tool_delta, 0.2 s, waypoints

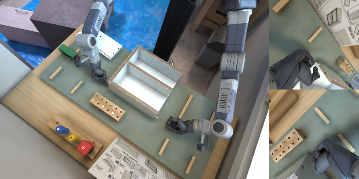R -94 769 327, 72 50 -48, -58 82 -2, 0, tips 21 44 80, 17 47 124, 6 43 74, -10 40 67, -22 39 60. L 208 740 124, -81 23 53, -3 -93 36, 6, tips 20 -33 107, 17 -65 110, 7 -43 76, -10 -40 66, -22 -39 60. Base. Camera 840, 7 93 35, 100 -7 0

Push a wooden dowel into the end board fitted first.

R500500500t500500500i500500500m500500500r500500500l500500500 L500500500500500500513t543462489i501440500m497444545r496470544l496489528 B500500500
